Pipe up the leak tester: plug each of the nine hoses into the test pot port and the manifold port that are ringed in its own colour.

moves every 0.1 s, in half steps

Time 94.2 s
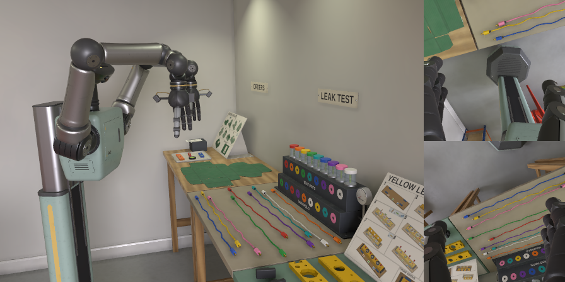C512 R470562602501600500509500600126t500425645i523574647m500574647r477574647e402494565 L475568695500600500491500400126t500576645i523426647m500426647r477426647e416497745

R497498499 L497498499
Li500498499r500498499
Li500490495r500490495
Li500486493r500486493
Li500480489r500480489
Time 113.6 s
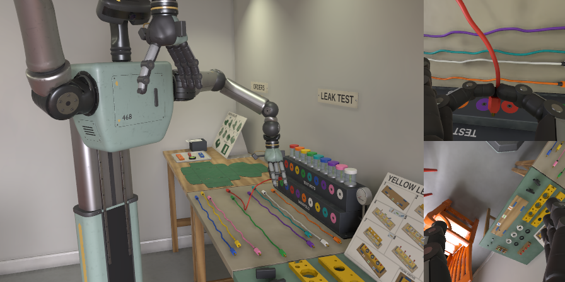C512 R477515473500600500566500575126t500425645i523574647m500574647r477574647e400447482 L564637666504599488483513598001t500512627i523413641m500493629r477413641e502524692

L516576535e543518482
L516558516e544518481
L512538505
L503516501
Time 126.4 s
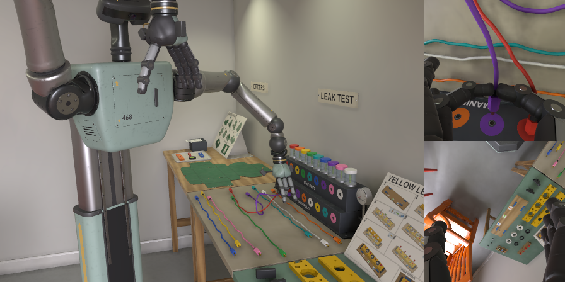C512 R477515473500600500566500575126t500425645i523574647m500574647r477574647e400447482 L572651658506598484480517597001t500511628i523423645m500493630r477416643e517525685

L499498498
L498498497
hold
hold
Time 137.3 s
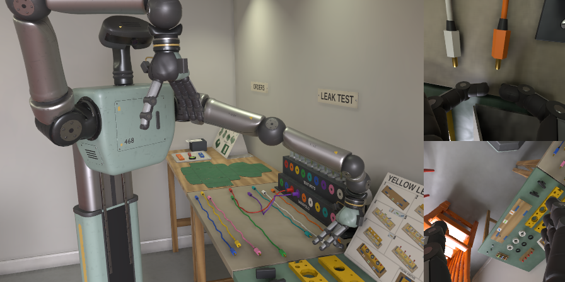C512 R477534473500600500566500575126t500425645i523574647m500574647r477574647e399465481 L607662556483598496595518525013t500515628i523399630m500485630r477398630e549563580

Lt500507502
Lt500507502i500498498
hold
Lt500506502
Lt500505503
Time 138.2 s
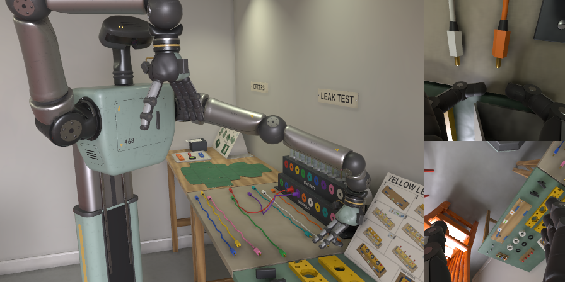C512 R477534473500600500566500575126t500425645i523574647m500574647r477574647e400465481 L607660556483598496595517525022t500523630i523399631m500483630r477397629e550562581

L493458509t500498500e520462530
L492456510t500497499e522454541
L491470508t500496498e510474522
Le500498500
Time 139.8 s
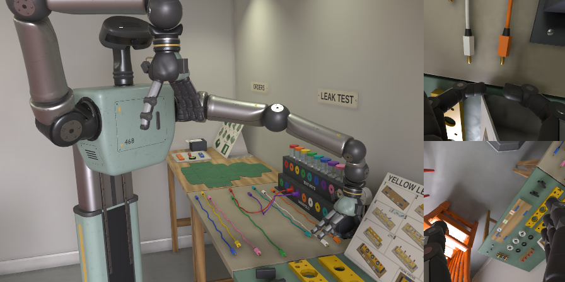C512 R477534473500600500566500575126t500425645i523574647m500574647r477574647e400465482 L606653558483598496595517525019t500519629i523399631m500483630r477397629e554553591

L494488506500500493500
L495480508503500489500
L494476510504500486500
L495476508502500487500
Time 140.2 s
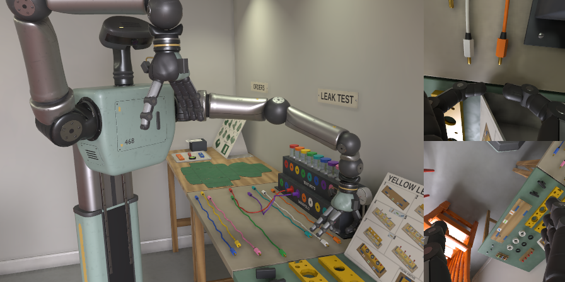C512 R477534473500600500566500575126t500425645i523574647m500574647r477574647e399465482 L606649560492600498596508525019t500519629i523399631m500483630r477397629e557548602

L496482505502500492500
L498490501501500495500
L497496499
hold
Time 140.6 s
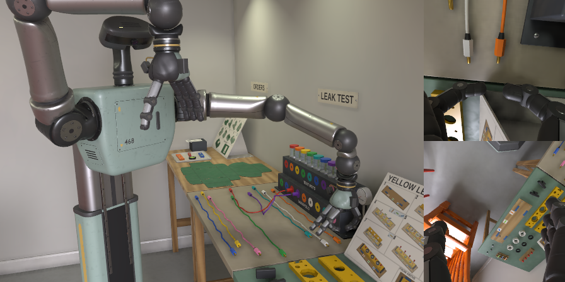C512 R477534473500600500566500575126t500425645i523574647m500574647r477574647e400465482 L606647560495600498597505525019t500519629i523399631m500483630r477397629e557547606

hold
hold
hold
hold
L498498501
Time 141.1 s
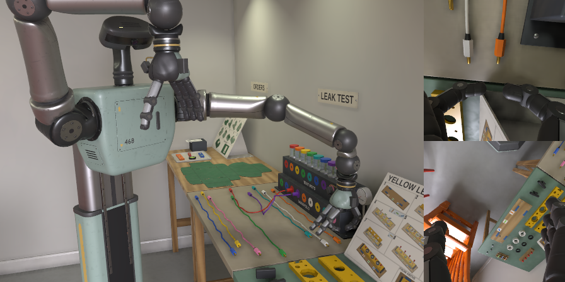C512 R477534473500600500566500575126t500425645i523574647m500574647r477574647e400465482 L606647560495600498597505525019t500519629i523399631m500483630r477397629e557547606

hold
hold
hold
L495504508501500502500t500497500i500498498m500503500
L491512517505500504500t500497498i500499499m500505498r500502501
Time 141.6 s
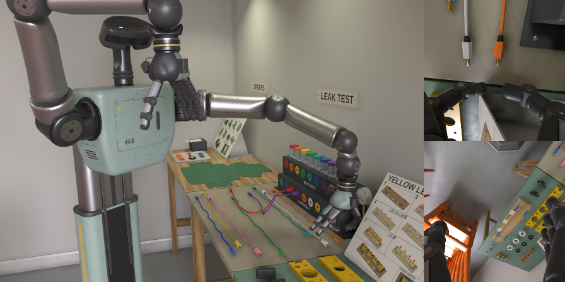C512 R477534473500600500566500575126t500425645i523574647m500574647r477574647e400465482 L606649561494600499597506525017t500518629i523399631m500484630r477397629e557547606

L489520525506500506500t500499500i500498498m500501501r500500499
L490526529506500506500t500498499i500498498m500503499r500500499
L487530533507502508500t500494497i500501501m500509496r500502502
L485530534508502509500t500501500i500498498m500501500r500499500
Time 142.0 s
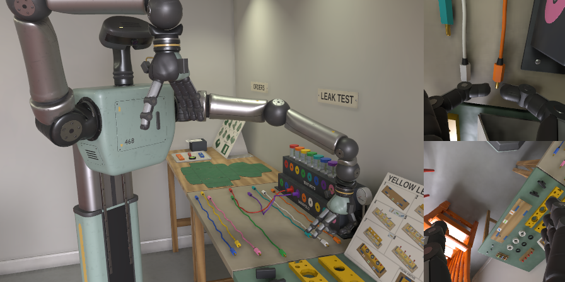C512 R477534473500600500566500575126t500425645i523574647m500574647r477574647e400465482 L603655568488599504596510525007t500515627i523400632m500490628r477399630e557550604

L486528536509502507500t500500501i500497497m500497502r500500501
L486528531508500505500m500495503r500499499
L491524519505500504500i500496497
L495518508i500497497m500502500
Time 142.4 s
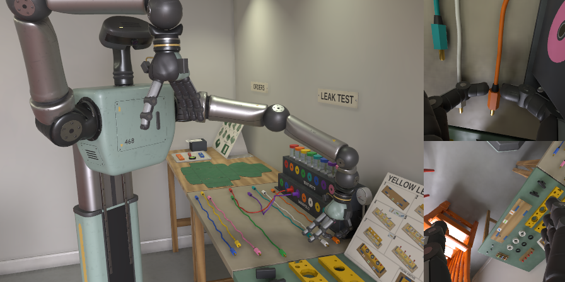C512 R477534473500600500566500575126t500425645i523574647m500574647r477574647e400465482 L602661573484598509596513525012t500515628i523399630m500486631r477400632e556555601

L496512500i500498498m500505500
L494514501
L494514501m500505500
L494516501m500501500
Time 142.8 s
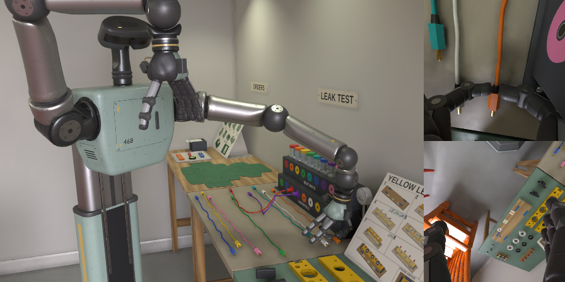C512 R476534473501600500566500575126t500425645i523574647m500574647r477574647e400465481 L602661573486599509596511525006t500514627i523398629m500491631r477402633e556555600

Lt500496499i500502502m500507495r500497497
L491516501t500492497i500506505m500514490r500500499
L491516501t500488494m500519486r500503502
L488516500t500489495i500506505m500517488r500504503
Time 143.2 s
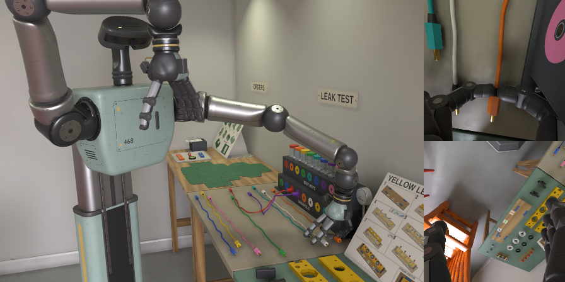C512 R477534473501600500566500575126t500425645i523574647m500574647r477574647e400465482 L603661574487599509596510526001t500512626i523403634m500493628r477407637e556556600

L477508497t500488495i500506505m500518488r500504503
L464496494i500507505r500502501
L455480494t500488494i500507505m500519488r500501500
L450460490m500519487
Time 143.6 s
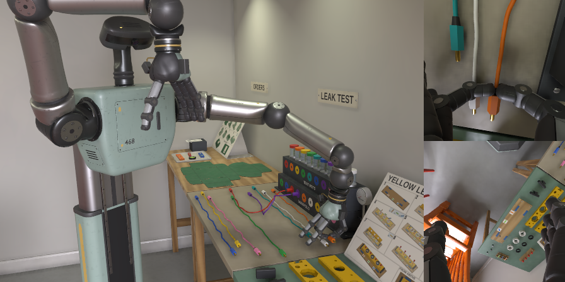C512 R477534473500600500566500575126t500425645i523574647m500574647r477574647e400466482 L596659572485598509596513525001t500512627i523410639m500493630r477414642e557553606

L458450492t500488493i500505503r500498499
L471446494e502468520
L484454496e503466505
L495466499t500487493i500504502m500520486e502476496
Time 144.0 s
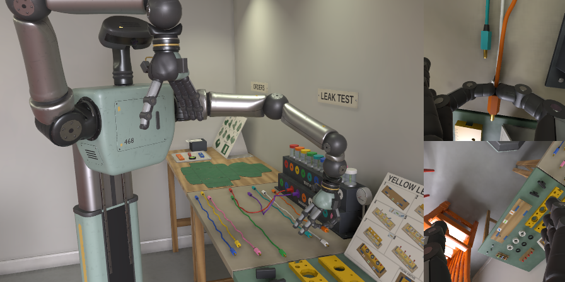C512 R477534473500600500566500575126t500425645i523574647m500574647r477574647e400465482 L591649571485598509596513525000t500511628i523414641m500493630r477412641e557546613

L497480499
hold
Lt500487492i500504502m500521485
hold
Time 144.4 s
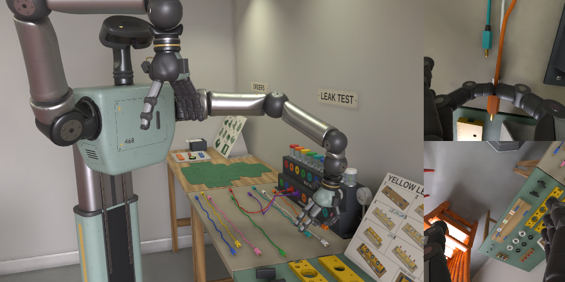C512 R477534473500600500566500575126t500425645i523574647m500574647r477574647e400465481 L591648571484598509596513525000t500511628i523418643m500493631r477411640e557544613

hold
hold
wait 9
L497496502
L493494516500496500500
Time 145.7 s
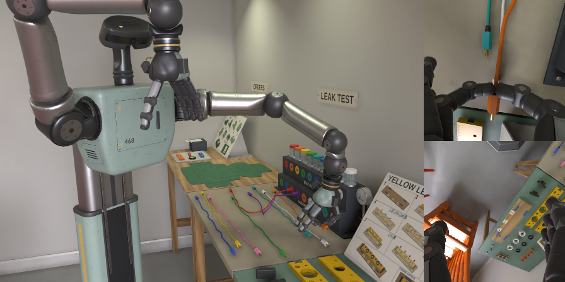C512 R477534473500600500566500575126t500425645i523574647m500574647r477574647e400465481 L590648571484598509596513525000t500511629i523420644m500493631r477411640e557544614

L490492534500490500500
L484490556498478501500
L480488572497464499500
L477486588497454499500
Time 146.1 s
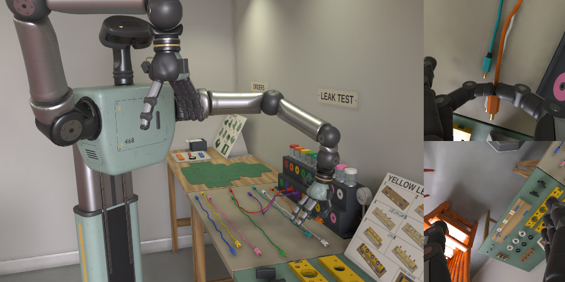C512 R477534473500600500566500575126t500425645i523574647m500574647r477574647e399465481 L587646584483598504588513545000t500511629i523420644m500493631r477411640e556544628

L475482596497446499500
L472468591496444500500
L469454581496444500500
L464440568497442499500
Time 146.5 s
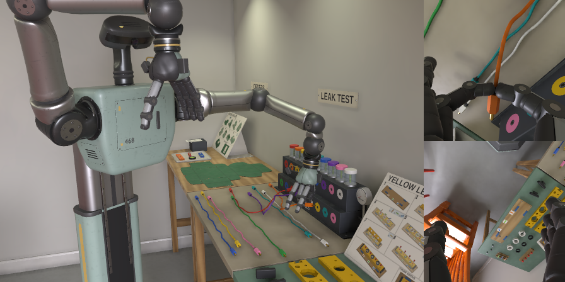C512 R477534473500600500566500575126t500425645i523574647m500574647r477574647e400465481 L581638603484599494562515577000t500511629i523420644m500493631r477411640e546543654

L459436561497442499500
L456456570497442499500
L453482586498442501500
L460504593497444499500
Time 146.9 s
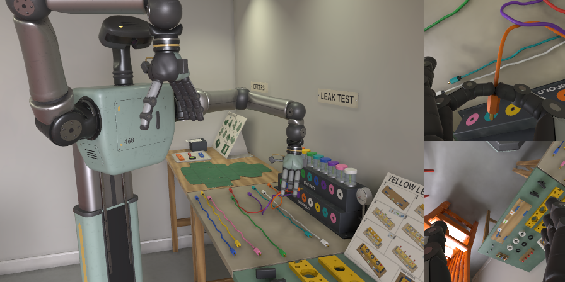C512 R477534473500600500566500575126t500425645i523574647m500574647r477574647e400465481 L572631620490598486522516596000t500511629i523420644m500493631r477411640e529543675

L474518597499444498500
L494532596499444498500
L511544589499448498500
L522560564499466498500
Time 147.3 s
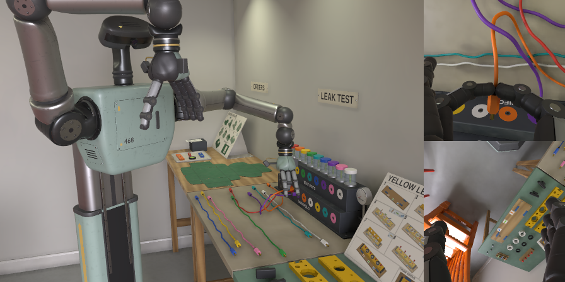C512 R477534473500600500566500575126t500425645i523574647m500574647r477574647e400465481 L572640640498598482483517597000t500511629i523420644m500493631r477411640e514544687

L525570539501486497500
L521560520502496499500
L514540508
L504518502
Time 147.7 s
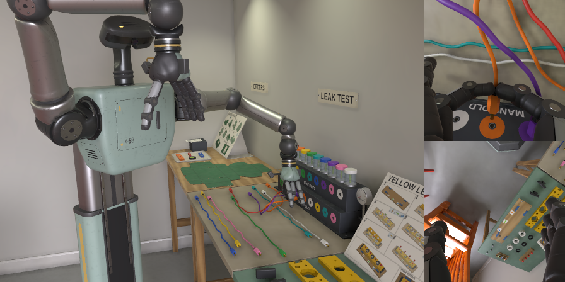C512 R477534473500600500566500575126t500425645i523574647m500574647r477574647e400465481 L577652644498598482480517596000t500511629i523420644m500493631r477411640e518544684

hold
hold
hold
hold
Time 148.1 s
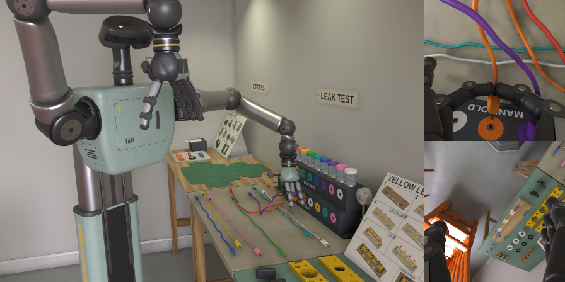C512 R477534473500600500566500575126t500425645i523574647m500574647r477574647e400465481 L576652644499598482480517596000t500511629i523420644m500493631r477411640e518544684

L499498498
L500498496
L500498496
hold
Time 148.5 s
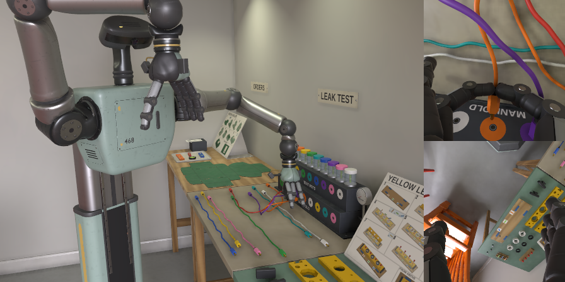C512 R477534473500600500566500575126t500425645i523574647m500574647r477574647e400465481 L577652643499598482480517596000t500511629i523420644m500493631r477411640e519544684

hold
hold
hold
hold
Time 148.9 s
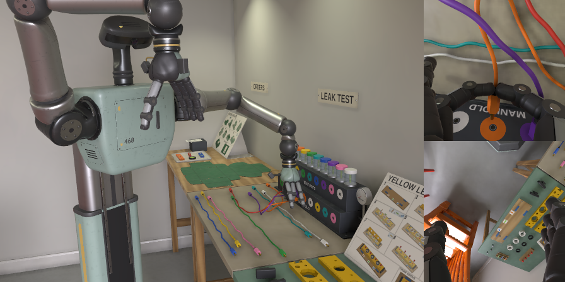C512 R477534473500600500566500575126t500425645i523574647m500574647r477574647e400465481 L577652643499598482480517596000t500511629i523420644m500493631r477411640e519544684

L508498502
L517498506
L517496506
L513498506
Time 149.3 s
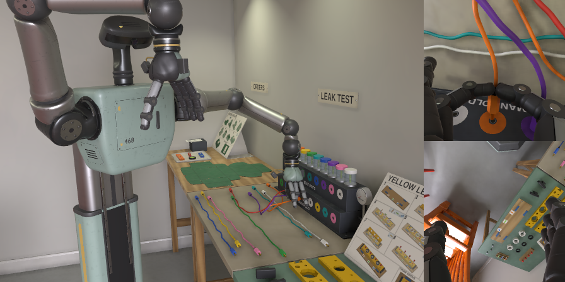C512 R477534473500600500566500575126t500425645i523574647m500574647r477574647e400465481 L580652644499598482480517596000t500511629i523420644m500493631r477411640e521544682

L509500504
L505502501
L505498501
L507494500499500498500
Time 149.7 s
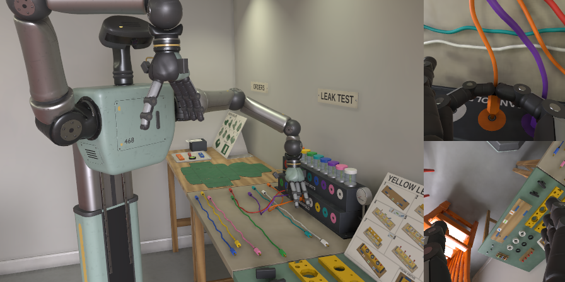C512 R477534473500600500566500575126t500425645i523574647m500574647r477574647e400465481 L582652645498598482480517596000t500511629i523420644m500493631r477411640e523544681

L511488498
L515486498
L522484498
L523486500t500486491i500502500m500522484
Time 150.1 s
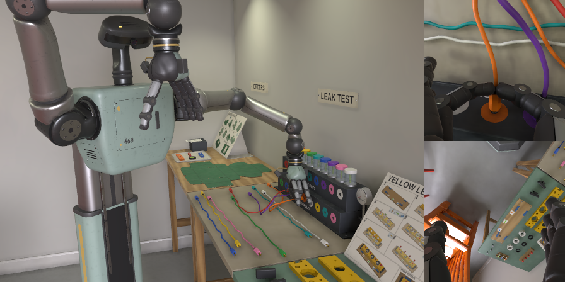C512 R477534473500600500566500575126t500425645i523574647m500574647r477574647e400465481 L584650645498598482480517596000t500511629i523420644m500493631r477411640e524544680

L528488504500500496500
L532492507
L535496505
L536496502t500485489i500501501m500523482
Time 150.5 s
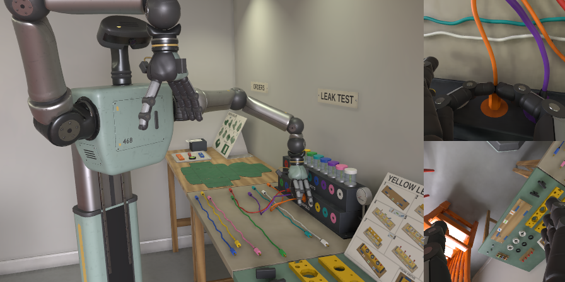C512 R476534472501600500566500575126t500425645i523574647m500574647r477574647e400465481 L585650646498598482480517596000t500511630i523422644m500493632r477411640e525544679

L538492498
L543490498
L542486501
L543484502
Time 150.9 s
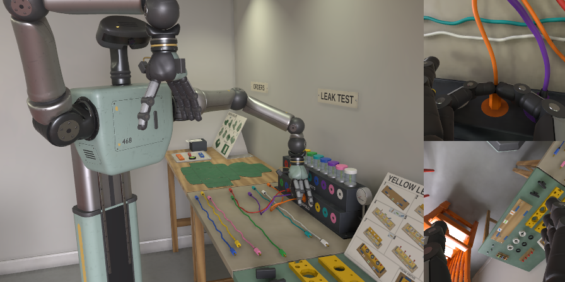C512 R476534473501600500566500575126t500425645i523574647m500574647r477574647e400465481 L585650645497598482479517596000t500511631i523423645m500493633r477411640e526544678

L541484506
L540488509t500483488m500524481
L542492508
L541494506
